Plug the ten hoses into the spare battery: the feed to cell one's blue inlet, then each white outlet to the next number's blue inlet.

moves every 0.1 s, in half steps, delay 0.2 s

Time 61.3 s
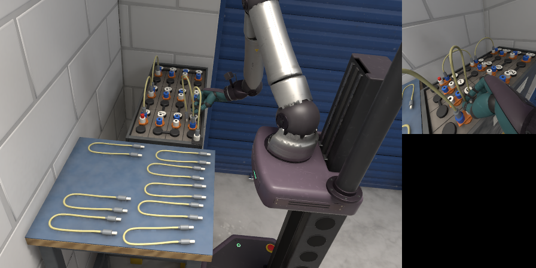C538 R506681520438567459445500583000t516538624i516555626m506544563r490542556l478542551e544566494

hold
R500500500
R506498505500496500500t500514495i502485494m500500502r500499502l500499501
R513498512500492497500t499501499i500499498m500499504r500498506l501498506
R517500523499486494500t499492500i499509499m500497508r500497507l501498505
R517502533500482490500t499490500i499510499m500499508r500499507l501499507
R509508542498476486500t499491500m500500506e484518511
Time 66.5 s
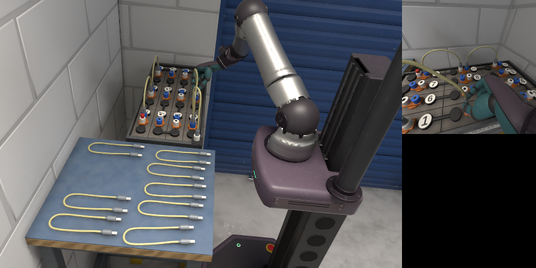C538 R507679560470582452416501554002t515536624i516560625m507545563r490543556l478542551e542582505

hold
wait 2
R499504494498500499500
R498508493498500496500
R499512492496500495500
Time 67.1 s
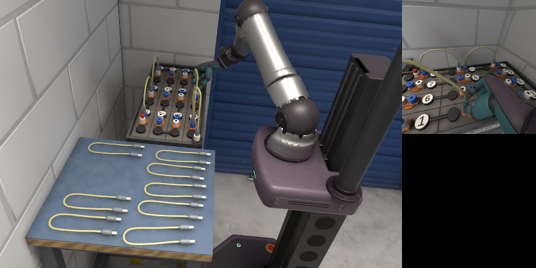C538 R507679561470583453416500554002t515536624i516560625m507545563r490543556l478542551e542582506

R498512493
R501512496
R500510497e490510503
R503508500
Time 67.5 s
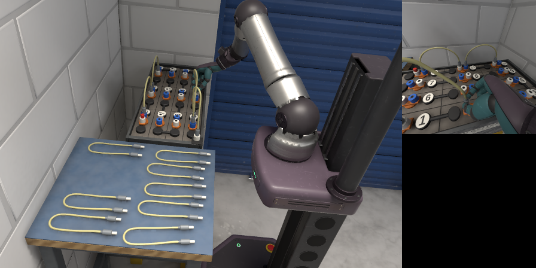C538 R507680561471583452416502554002t515536624i516560625m507545563r490543556l478542551e541582506

hold
Rt503517494i502483494
R503502500
hold
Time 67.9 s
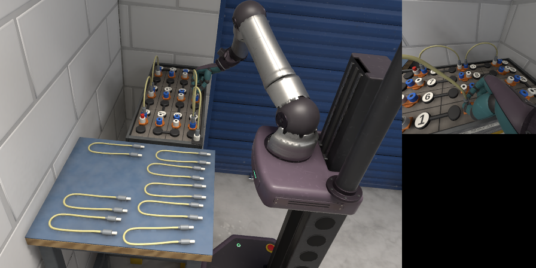C538 R507682561472583452416503554002t515536624i516560625m507545563r490543556l478542551e540584506

hold
hold
hold
R503502500
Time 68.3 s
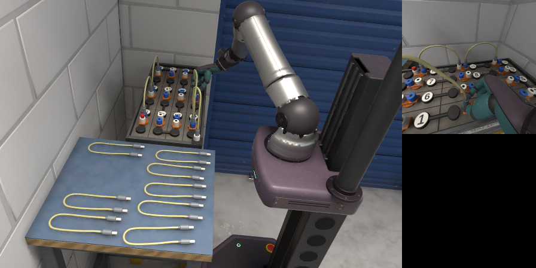C538 R507682561472583452416503554002t516536624i516560625m507545563r490543556l478542551e540584506

R504506501
R506510499
R504512498
R505514496
R505516496
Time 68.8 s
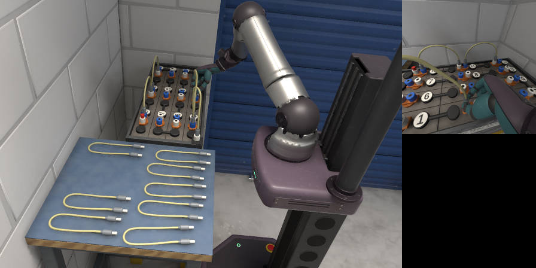C538 R507682561472583452416502554002t517535624i516559625m507545563r490543556l478542551e540584507

R505518496t500517494
R505516496
R504516495
hold
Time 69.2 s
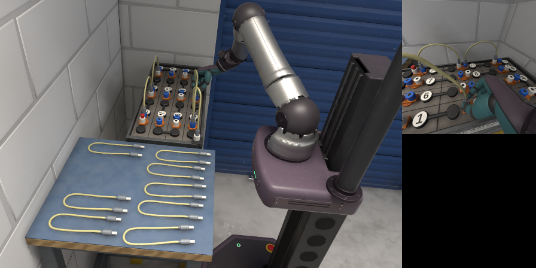C538 R507684561471583452416502554002t518536624i516559625m507545563r490543556l478542551e540585507

Rt498517494i503483493
hold
hold
hold
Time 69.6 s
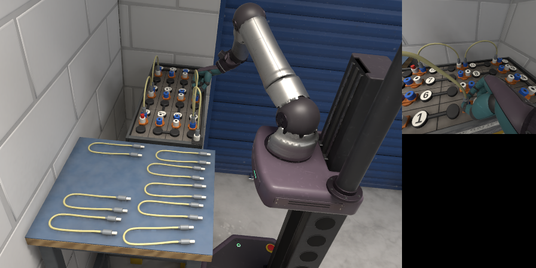C538 R507684561471583452416502554001t518536624i516559625m507545563r490543556l478542551e541586507

R502502497t497513496i502487496
R501494498500500500500t499504499i501496499
R501484498502500501500t500499500i500501500
R500474497t501497500i500502500
R498468499502500504500t500498500
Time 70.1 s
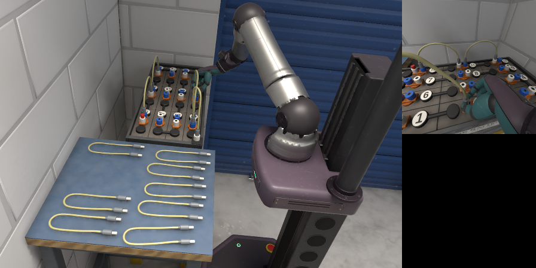C538 R507684561471583452416502554002t518535624i516560625m507545563r490543556l478542551e541586507

R498466496i500501500
R500476497i500499500
Rt499499500i499500500m500499503r500498502l500499502
Rt498498500i499501500m500500504r500499504l501498503
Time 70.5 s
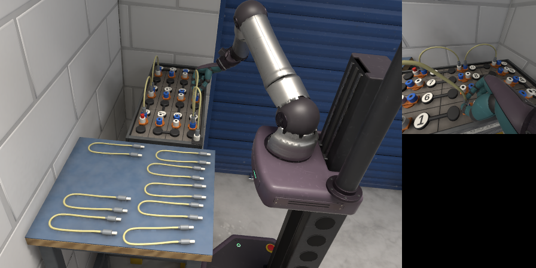C538 R507681561470583452416501554006t518532624i516562625m507545563r490543556l478542551e541583506

Rt498498500m500498506r501497505l501498506
Ri500501500m499500507r500499506
Rt499499500i500501500m499500504r500500504l500500503
Rt499505500i501496500m500501505r500500505l500500503
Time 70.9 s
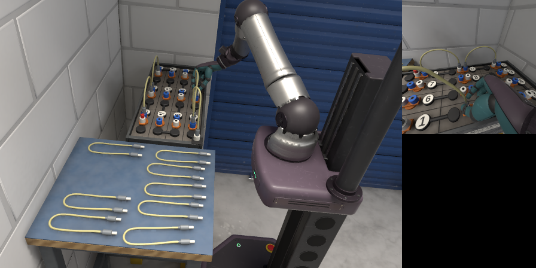C538 R507679561470583452416500554008t517531624i515563625m507544567r490541560l479540554e541582506

R500498497i500496500r500500503
Rt499505500i500496500m500500503
Rt499505500i500496500
R501498498t500504500i501496500
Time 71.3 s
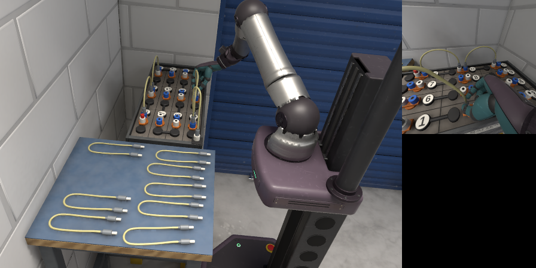C538 R507679561470583452416500554005t516532624i516562625m506543572r490540565l478539559e541582506

Rt500505500i501496500
Rt500499499i500495500
Ri500495500
hold
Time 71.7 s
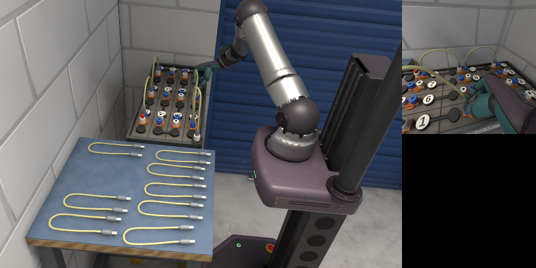C538 R507679561470583452416500554000t515537625i516557626m506543574r490540566l478539559e541582506

R501498498t500510498i501494497m500500499r500500499
Rt501513497i502492496m500500497r500500497l500500497
Rt500511498i501494497l501500497
Rm500500497r500500497
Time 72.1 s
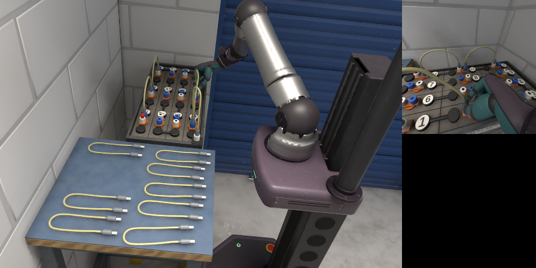C538 R507679561470583452416500554000t515535624i516553626m506543574r490540566l478539559e541582506

Rm500500497r500500497l501501498
R501500498m500500497l500500498
R501504498t501507498m500500497r500501498l500500498
R501512498m500500497r500501498l500501498
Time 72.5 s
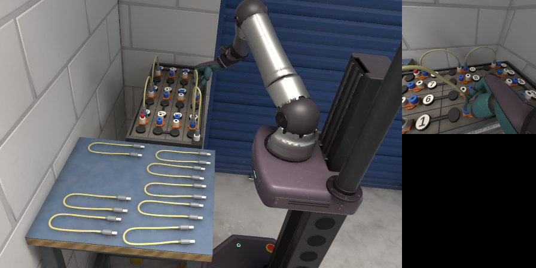C538 R507679561470583452416500554000t515539624i516556626m506544570r490540562l479540556e541582506

R502518497l500501499
R504526495m500500499
R504534495t501508498i502490497m500500501
R505540494t501509497i502489496
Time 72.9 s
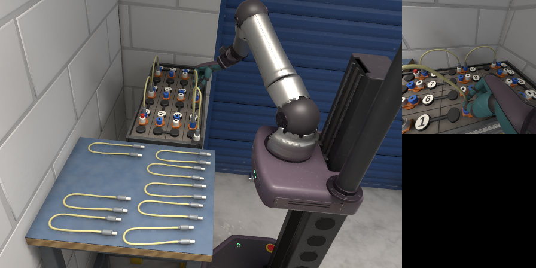C538 R507679561469583453416500554000t515539624i516556626m506544567r490541559l479541554e542582506

R503542492t500511497i502488496
R503544492t498512496i501487495m500500499
Rt498513496i501485495
Rt499514495i502484494
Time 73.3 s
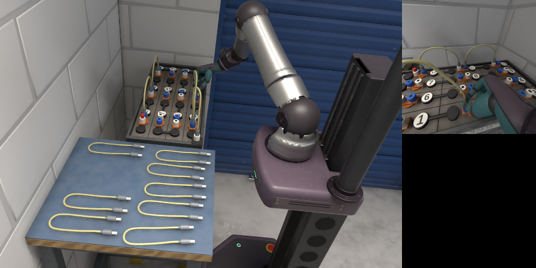C538 R508681561469582453416499554000t518539624i517556626m506544568r490541559l478541554e542584507

R499524494t499515495m500500499r499501499l500500499
R498512496t499516494i502482493m500501498
R498502496t499517493i502481492r500501498
R497496498t500519493l500501499
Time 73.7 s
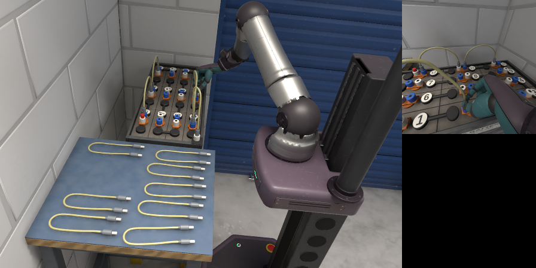C538 R508681562468582453416499554000t518539624i517556626m506544566r490542559l478541553e542584507

R498496499t500520492i504479491m500500499r500501498
Rm500500498l500501499
hold
hold
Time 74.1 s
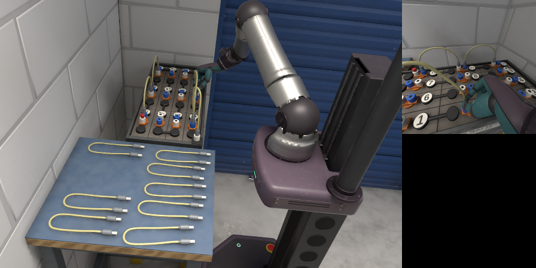C538 R508681562470583452416500554000t518539624i517556626m506545565r490542557l478542552e542584507

R502486501503502500500l500500499e493492492
R506470505504506498500t499513495i502486494m500500502r500499501l501499501
R512448504505508496500t498500499i500499498m500500504r500498504l501499503
R520426497506512495500t498491500i499508499m500499508r500498508l501498504
R522410484506510495500t500489500i499510500m500499505l501498506
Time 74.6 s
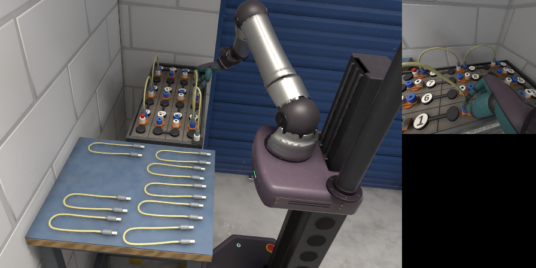C538 R508680562470583453416500554000t517539624i516556626m506545563r490543556l478542551e542583506

R525412464506510492500t500490501m500500503
R525408444504508491500m500500502r500500502l500499504
R525400424503508490500t500499500i500501500r500500502l500500502
R528390401501506488500m500500502e511396380
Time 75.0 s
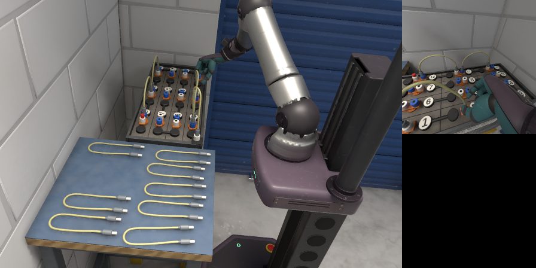C538 R510669561470585458419501559010t515529624i515565625m507544570r490541564l479539558e542573499

R527386382502504487500m500500502
R523388367502502484500
R517396358502502484500m500500502
R510412354502500481500
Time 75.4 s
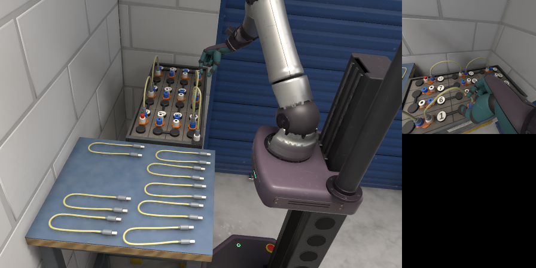C538 R514653548473588460422504562012t515528624i515566625m507544573r490541566l479539560e544557482

R501430353503500477500
R491450356502498471500
R482466361503498470500
R473484367503498467500
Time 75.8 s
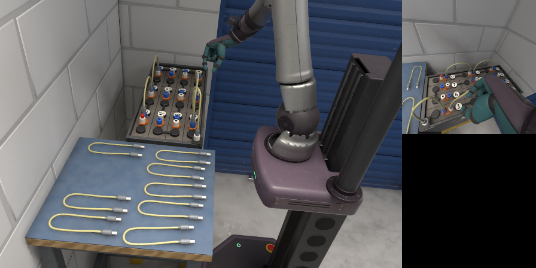C538 R516639527481591462423510563012t515528624i515566625m507544574r490541566l479539560e552543457

R467496372503498467500
R460510374504498465500
R454522375505498464500
R447538367507500458500
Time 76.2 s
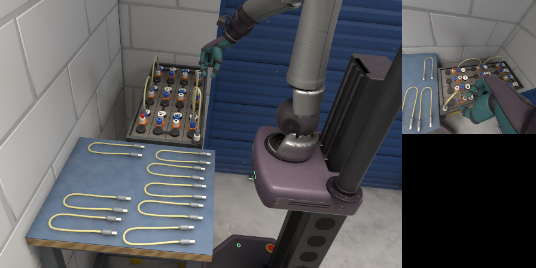C538 R514635508494593463425521563012t515528624i515566625m507544574r490541566l479539560e567538439

R440552357508500453500
R441562350512504451500
R444570345516508452500
R454576342522514454500
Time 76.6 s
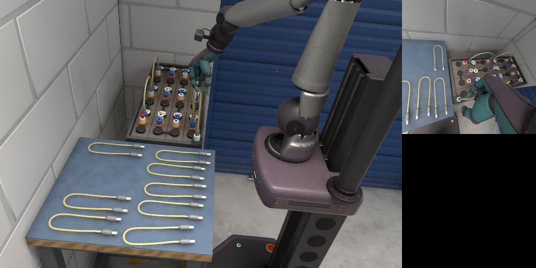C538 R507640486517592465431536563012t515528624i515566625m507544574r490541566l479539560e574538436

R465580341528520453500
R478584343533524457500
R488584350537528461500
R498582363539528465500
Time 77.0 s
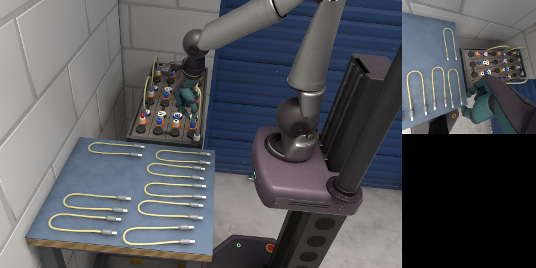C538 R500649465536589471443545569012t515528624i515566625m507544574r490541566l479539560e564538437

R506578376540528470500
R511576386541528473500
R518574390541530476500
R519570399540528477500
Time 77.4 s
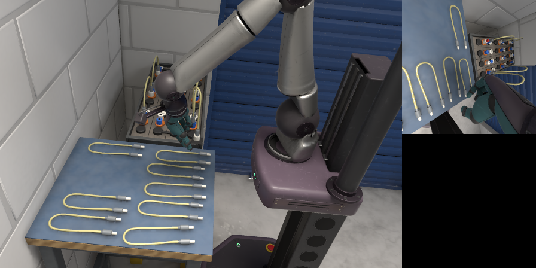C538 R499663441553583483465539585012t515528624i515566625m507544574r490541566l479539560e544543430

R519564409536526479500
R516556422529522482500
R515550431525520484500
R513544440521518486500
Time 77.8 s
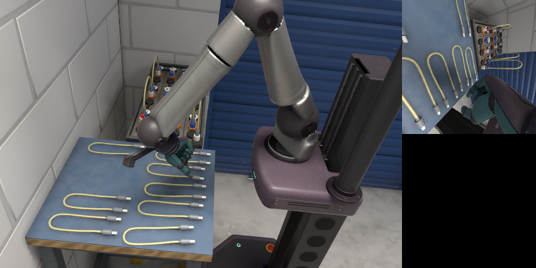C538 R501674425562578492482523596012t515528624i515566625m507544574r490541566l479539560e528553417

R512540444520516487500
R513538450518514489500
R513536452516512489500
R512534454514512491500
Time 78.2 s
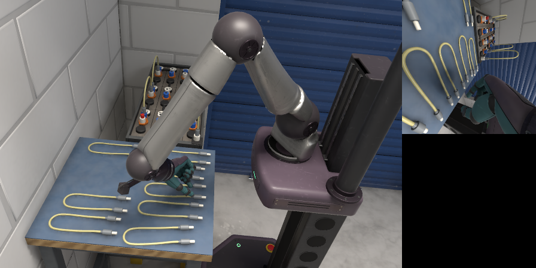C538 R503681415567574496493512599012t515528624i515566625m507544574r490541566l479539560e519563407

R513532457513512492500
R512530461509512494500
R510526467508510496500
hold
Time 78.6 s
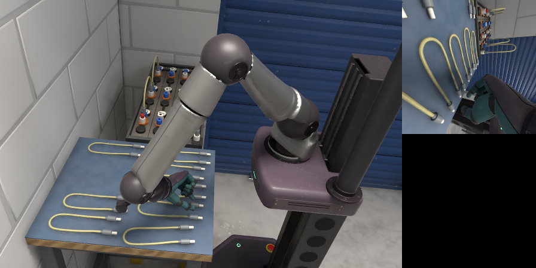C538 R505686408571571497500503600012t515528624i515566625m507544574r490541566l479539560e514572400

R504508491
hold
R503500500
hold
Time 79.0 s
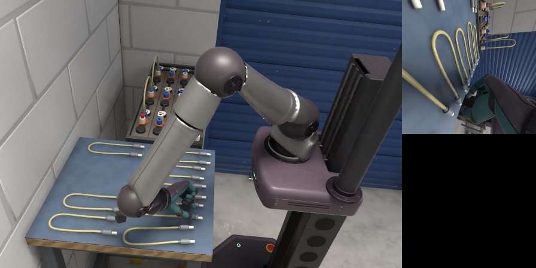C538 R506689404572569497504500600012t515528624i515566625m507544574r490541566l479539560e512576397

hold
hold
hold
R502498504
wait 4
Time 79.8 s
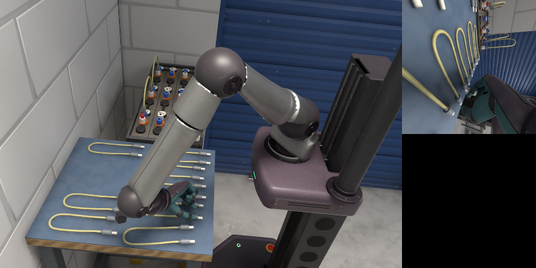C538 R506689403572569497505500600012t515528624i515566625m507544574r490541566l479539560e512576397

R503508502
R502514504
R502522504
R500524503500502503500
R503524502
R503522502
